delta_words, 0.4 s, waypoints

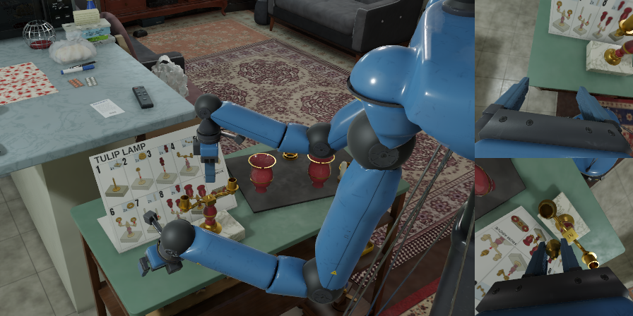R -76 849 1228, 0 100 1, 5 1 -100, 28. L -184 904 923, -28 82 50, 86 -2 50, 94. Base. Camera 1783, 0 54 84, 100 0 0

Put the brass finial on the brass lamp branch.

R left 2 down 2 near 31 ccw 16 close 28 L right 0 B500500500
